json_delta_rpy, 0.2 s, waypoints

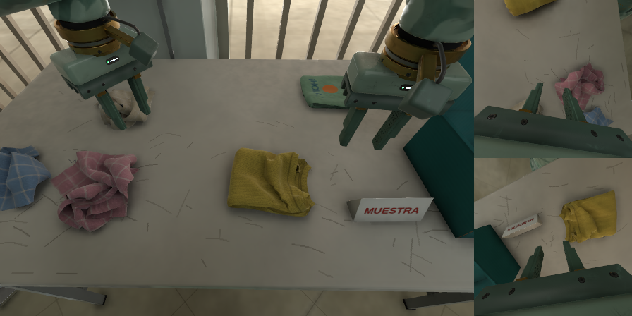R 444 -192 163, 1 -1 -100, 16 99 -1, 39. L 512 184 153, 0 0 -100, -77 64 0, 40. Base. Head 0 52. Camera 212 -1 412, 62 0 -79, 0 -100 0

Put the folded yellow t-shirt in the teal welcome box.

{"right": {"position": {"x": 1.7, "y": 11.3, "z": -0.7}, "rotation": {"roll": -0.5, "pitch": -0.5, "yaw": -6.8}}, "left": {"position": {"x": -0.3, "y": 14.0, "z": 0.5}, "rotation": {"roll": 0.0, "pitch": 0.0, "yaw": 2.7}}, "base": {"forward": 0.0, "left": 0.1, "turn_left": 0.0}}
